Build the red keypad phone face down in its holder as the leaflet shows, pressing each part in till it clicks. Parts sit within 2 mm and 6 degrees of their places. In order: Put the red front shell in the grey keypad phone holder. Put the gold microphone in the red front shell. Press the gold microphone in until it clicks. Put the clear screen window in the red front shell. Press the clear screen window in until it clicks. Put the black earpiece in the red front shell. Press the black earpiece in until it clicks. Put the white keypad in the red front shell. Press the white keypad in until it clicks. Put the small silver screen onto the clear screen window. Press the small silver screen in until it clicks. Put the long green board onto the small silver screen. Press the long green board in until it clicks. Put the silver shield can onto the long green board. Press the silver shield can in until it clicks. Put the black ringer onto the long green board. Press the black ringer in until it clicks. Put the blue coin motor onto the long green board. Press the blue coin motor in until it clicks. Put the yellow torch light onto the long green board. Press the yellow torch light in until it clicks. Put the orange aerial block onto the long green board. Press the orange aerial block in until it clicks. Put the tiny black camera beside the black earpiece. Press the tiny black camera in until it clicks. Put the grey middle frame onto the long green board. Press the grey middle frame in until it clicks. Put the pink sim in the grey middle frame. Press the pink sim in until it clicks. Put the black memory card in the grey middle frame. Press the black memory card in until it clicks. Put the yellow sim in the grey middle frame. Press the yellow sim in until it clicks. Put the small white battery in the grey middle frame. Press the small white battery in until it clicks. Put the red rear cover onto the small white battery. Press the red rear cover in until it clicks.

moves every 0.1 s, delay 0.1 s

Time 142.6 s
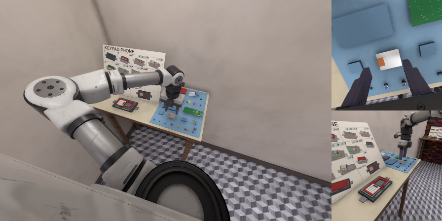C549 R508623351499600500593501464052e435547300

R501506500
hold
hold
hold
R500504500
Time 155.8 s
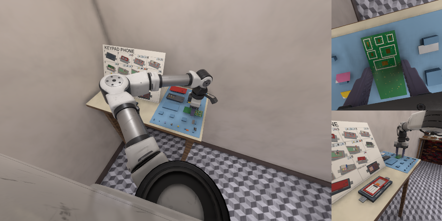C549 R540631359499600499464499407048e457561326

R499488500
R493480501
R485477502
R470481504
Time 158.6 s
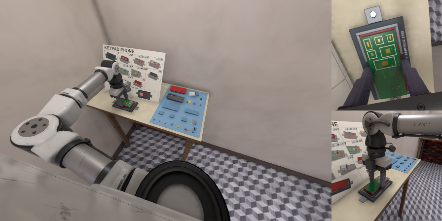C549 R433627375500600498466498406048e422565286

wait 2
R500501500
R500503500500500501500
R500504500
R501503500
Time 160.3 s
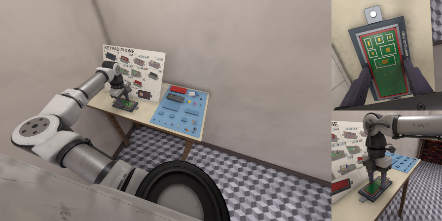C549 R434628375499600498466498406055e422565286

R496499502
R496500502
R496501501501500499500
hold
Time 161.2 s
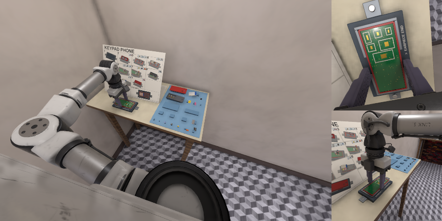C549 R432627375500600499466499406055e422566286

R500500500500500500460
R500500500500500500465
hold
hold
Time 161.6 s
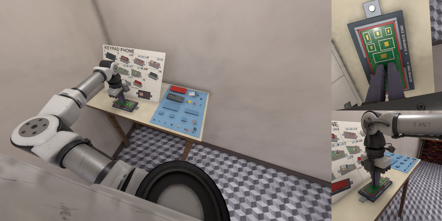C549 R432627375500600499466499406000e422566286

hold
R500501500
R500503500
R500505500
R500507500
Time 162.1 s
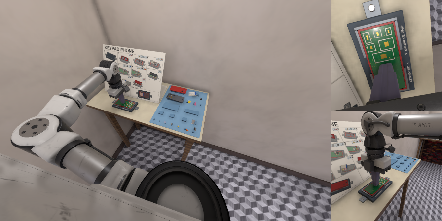C549 R432628375500600499466499406000e422566286

R500507500
R500507500
R500509500
R500511500
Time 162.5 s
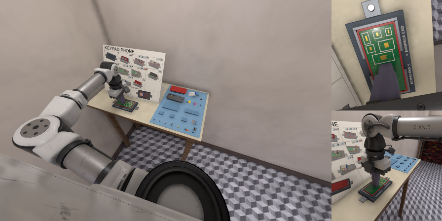C549 R432629376500600500466499406000e422567286

R500511500499500500500
hold
hold
R501505500
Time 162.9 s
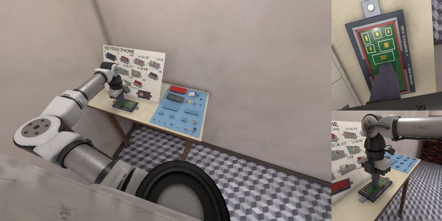C549 R431629376500600499466499406000e422567287

R501499500
R501493500
R502487500
R507482498
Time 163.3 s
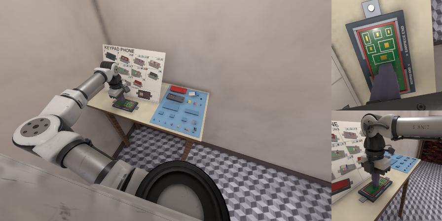C549 R432628375500600499466499406000e422566286

R516482495
R531487490
R543493486500500500538
R551498483
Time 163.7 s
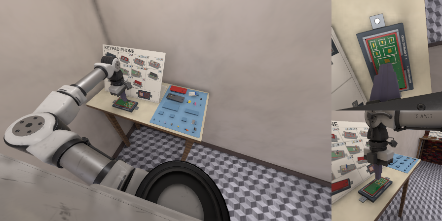C549 R438622373500600499466499406000e422562285

R554500482
R555500482
R556500482e503499507
R556500482
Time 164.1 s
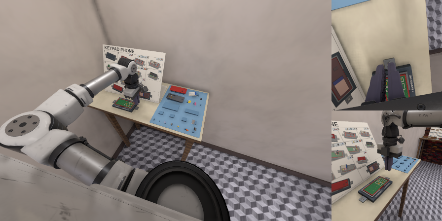C549 R459621366499600499466499406013e422560285

R556500482
R555500483
R555500483
R555500482
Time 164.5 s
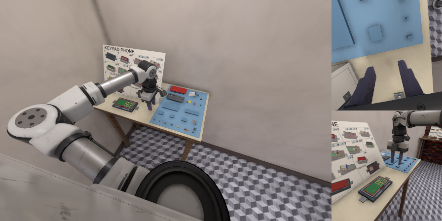C549 R482621359499600499466499406038e425559290

R555500482
R555500482
R555500482
R556500482
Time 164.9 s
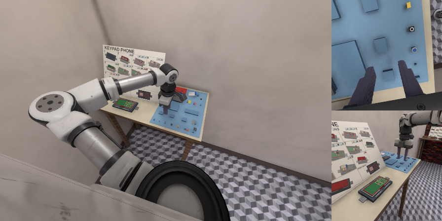C549 R504621352499600499466499406038e431556300

R555500483
R553501483
R549502484
R539507487
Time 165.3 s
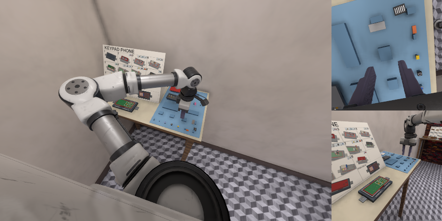C549 R526621345499600499466499406038e443554313

R528511491
R515513496500500499500
R506511498
R501507500
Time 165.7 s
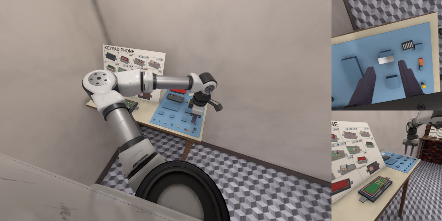C549 R538625341499600499466499406038e452555320

hold
hold
hold
R500504500
R500508500
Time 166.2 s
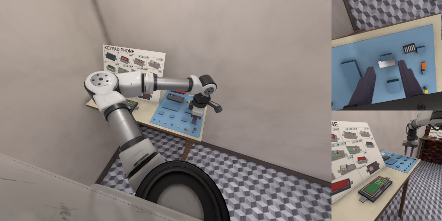C549 R538627341499600499466499406038e452556321

R500512500
R500513500
R500511500
R500507500
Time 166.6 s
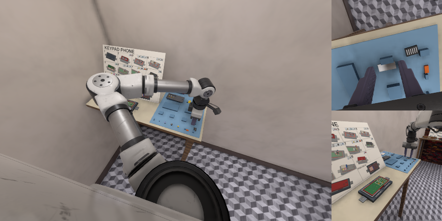C549 R538631341499600499466499406038e452558321

hold
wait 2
R500500500500500500490
hold
hold
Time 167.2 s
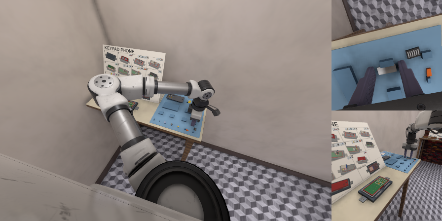C549 R538633341499600499466499406038e452559322

hold
hold
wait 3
R500495500
R499488500
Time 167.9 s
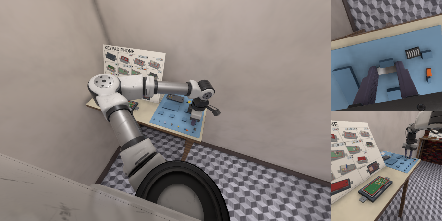C549 R538633341499600499466499406030e452559322

R494480502
R486475504
R472478509
R459484513
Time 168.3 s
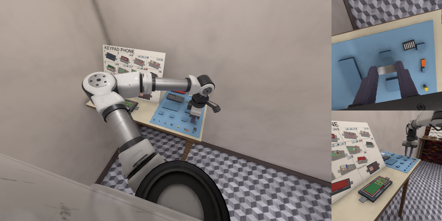C549 R536626342499600499466499406030e450555319

R450492516
R447497517
R446499517
R446500517
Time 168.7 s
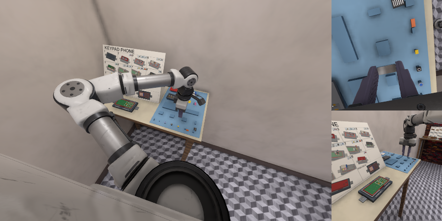C549 R518621348500600499466499406030e438555307

R446500517
R446500518
R446500517500500501500
R446500517
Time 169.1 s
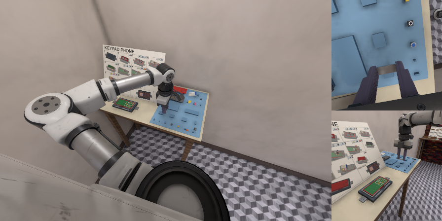C549 R496621355500600499465499406030e428557295

R446500517
R446500517
R446501517
R447501517
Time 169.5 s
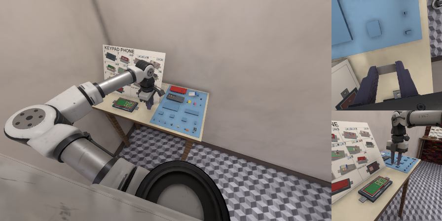C549 R474621361500600499465499406030e424559287

R447500518
R447500517
R449500516
R454502515
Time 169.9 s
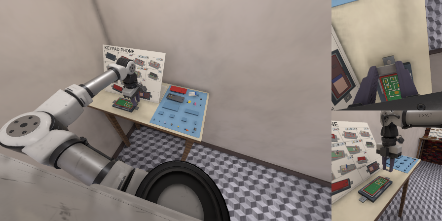C549 R453621368500600498465499406030e422561284

R465508512
R476514508
R488515504
R495511502
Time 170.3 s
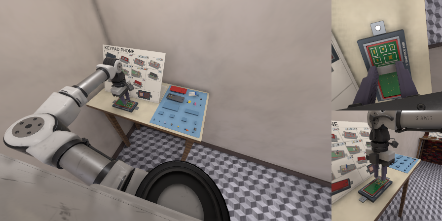C549 R438624373500600498465498406030e422564285

R499506500
R500502500
hold
hold
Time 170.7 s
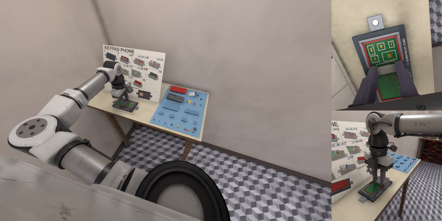C549 R436627374500600499465499406030e421565285

R500502500
R500503500
R500504500
R500503500
hold
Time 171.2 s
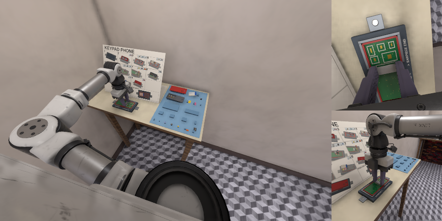C549 R436629374500600499465499406030e421566285

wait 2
R500500500500500500504
hold
R500498500
R500495500
R500494501
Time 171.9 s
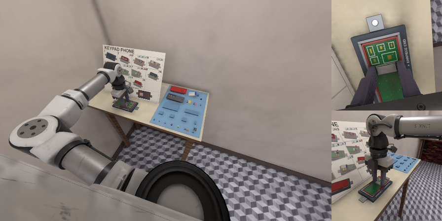C549 R436628374500600499465499406034e421566285

R498496501
hold
R498500500
hold
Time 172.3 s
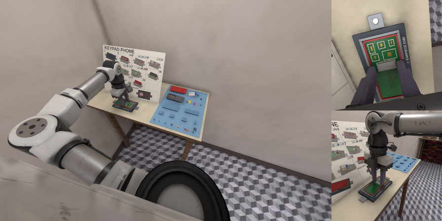C549 R436627374500600499465499406034e422565285

R499500500500500500466
R500500500
hold
hold
hold
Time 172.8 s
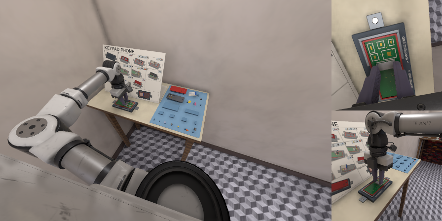C549 R436627374500600499465499406015e422565285

hold
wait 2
R500501500
R500504500
R500505500
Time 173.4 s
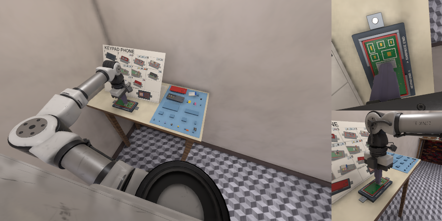C549 R436627374500600499465499406000e422565285

R500505500
R500503501
hold
hold
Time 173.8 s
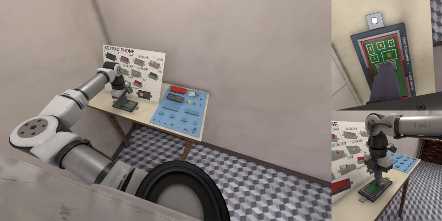C549 R436628374499600499465499406000e421566285

R500502500
R500503500
R500505500
R500506500
R500508500
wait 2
R500503500
R500499500
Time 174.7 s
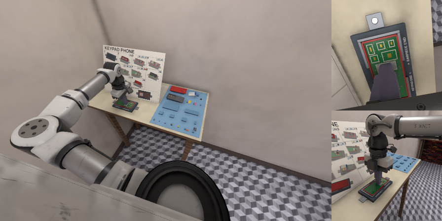C549 R436629374500600499465499406000e421566286

R500494500
R501488500
R505483498500497500500
R511481495500494500500
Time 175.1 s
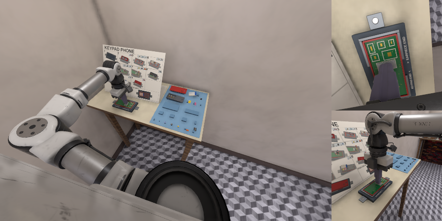C549 R436626374500600499465499406000e422565285

R521486490500490500500
R531493487500486500522
R538498484500483500500
R541499483500482500500
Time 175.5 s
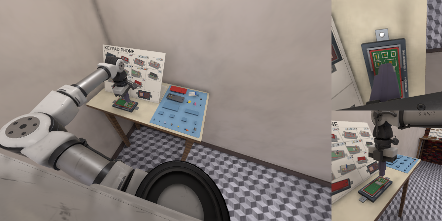C549 R444621370499600499478499402000e421561284

R541500482500481500500e500497498
R541501482500481499500
R541501482500481499500
R542500482500481499500
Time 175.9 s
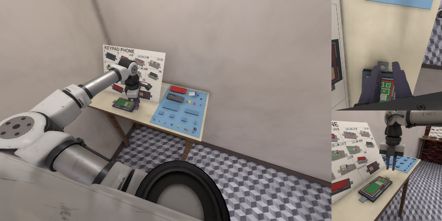C549 R460621363499600499504499400022e421559282

R542499483500481500500
R542500483500481500500
R542500482500481499500
R541500482500481499500
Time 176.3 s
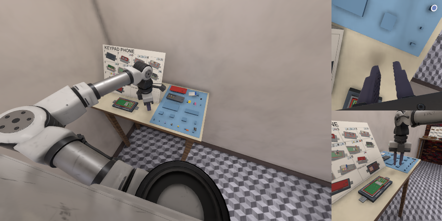C549 R477621356499600499530500405022e423555285

R541500482500481499500
R542501483500481500500
R542501482500480500500
R541500482500480499500
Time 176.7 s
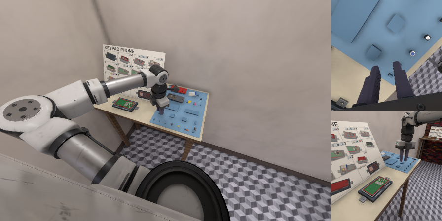C549 R493621349499600500554500416022e427551290

R541500482500481499500
R541500483500481499500
R542501483500481500500e515504526
R541500482500481500500e517509528
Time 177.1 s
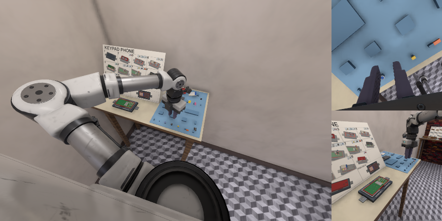C549 R510621342499600500575500434022e433546298

R542500482500481499500e521504528
R541500483500481499500
R539501484500482499500e526497525
R534503485499484500500e523510526
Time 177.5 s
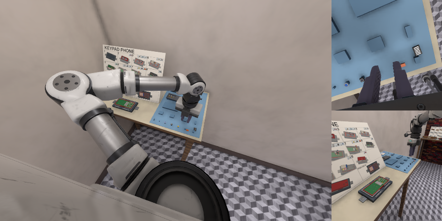C549 R527621335499600500590501456022e442547309

R526507488499488500500e518514522
R519512492500491499500e514510516
R510513496
R504511498
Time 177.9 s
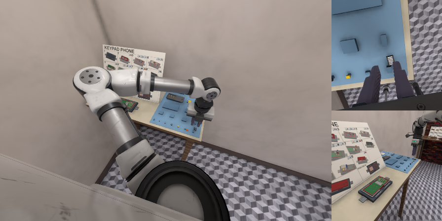C549 R538623330499600500596501473022e450551318

R500506500500500500500
R500502500
hold
hold
